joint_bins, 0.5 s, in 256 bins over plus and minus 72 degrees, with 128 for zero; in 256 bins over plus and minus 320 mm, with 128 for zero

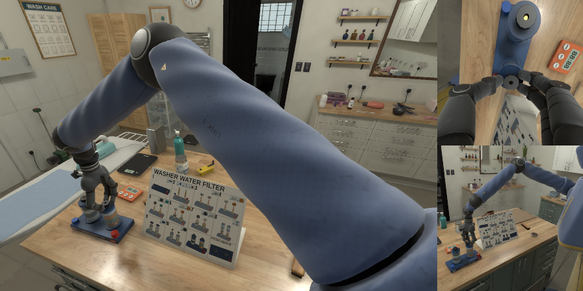R joints 114 -19 -139 70 -40 38 -149, 824 280 160, 0 1 -100, 92 -40 0, 28, tips 0 -25 176, 15 25 177, -15 25 178. Torso joints 800. Base. Camera 146 -23 780, 83 -22 -51, -25 -97 0

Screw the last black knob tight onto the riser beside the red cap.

126 129 132 127 123 126 124 11 128 132 126 128 125 128 128 125 127 128 128 128 128
